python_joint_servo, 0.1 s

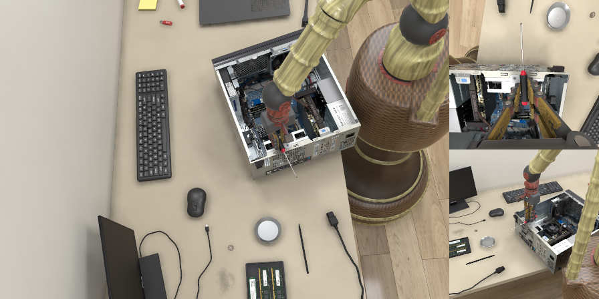R joints -40 6 40 100 0 34 96, 395 313 188, 0 0 -100, 83 56 0, 16. Torso joints 260. Camera 274 943 1541, 19 -38 -90, -97 -21 -12
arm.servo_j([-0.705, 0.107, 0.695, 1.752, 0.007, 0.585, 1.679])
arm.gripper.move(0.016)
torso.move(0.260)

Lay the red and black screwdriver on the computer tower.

arm.servo_j([-0.705, 0.104, 0.695, 1.755, 0.007, 0.585, 1.679])
arm.gripper.move(0.034)
